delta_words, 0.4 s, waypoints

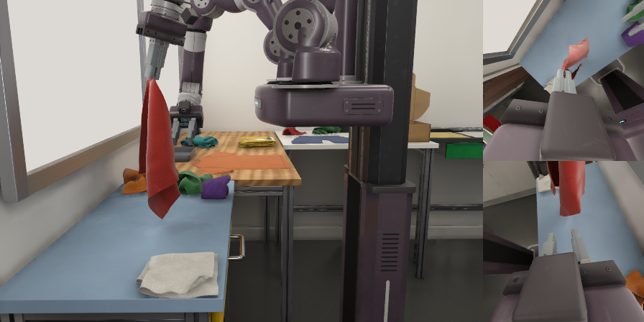R -165 153 1111, -2 55 -83, -100 2 4, 32. L -197 -21 922, -26 97 0, 79 22 57, 2. Base. Camera 1136, 0 19 98, 100 1 0

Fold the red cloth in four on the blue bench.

R right 0 L right 0 tipaway 0 open 1 B500500500
